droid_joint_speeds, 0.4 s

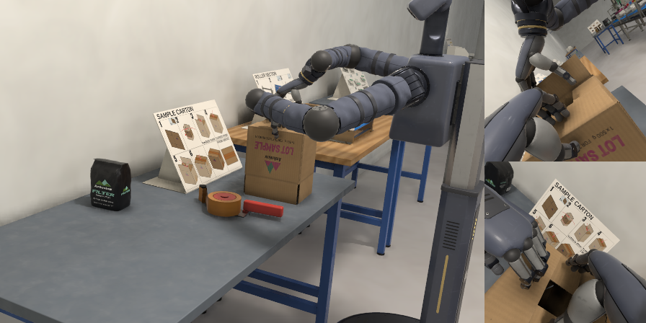R joints 97 4 -90 100 60 -88 89, 490 108 1069, 0 0 -100, 99 13 0, 96, tips 17 -8 124, 21 106 124, 4 103 126, -13 107 122, -28 104 102. L joints 53 67 -56 103 -45 57 110, 471 191 1031, 6 -47 -88, -10 88 -47, 41, tips 15 -19 125, 21 -75 125, 4 -76 125, -12 -75 121, -27 -77 109. Torso joints 724. Base. Camera -361 1926 1446, 47 -84 -27, -86 -50 7

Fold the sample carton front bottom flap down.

[0.22, 0.34, 0.21, 0.19, 0.27, -0.13, -0.17, 0.00, 0.000, -0.005, 0.001, 0.000, 0.000, 0.000, 0.000, 0.008, -0.003, 0.000, 0.000, 0.000, 0.000, 0.000, 0.000, 0.00, -0.01, 0.00, 0.00, -0.01, 0.00, 0.01, 0.60, 0.000, 0.000, 0.000, 0.000, 0.000, 0.000, 0.000, 0.000, 0.000, 0.000, 0.000, 0.000, 0.000, 0.000, 0.000, 0.001, 0.000, 0.000, 0.000]
